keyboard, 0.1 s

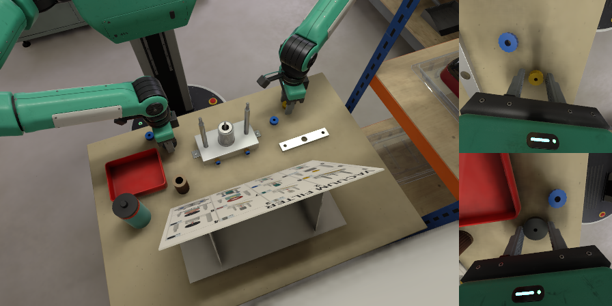R -202 727 413, -1 100 0, -35 0 94, 45. L 158 728 539, 1 100 -1, -17 1 99, 40. Base. Camera 745, -3 89 45, 100 3 0

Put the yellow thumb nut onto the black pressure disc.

R> d1 r14 x10
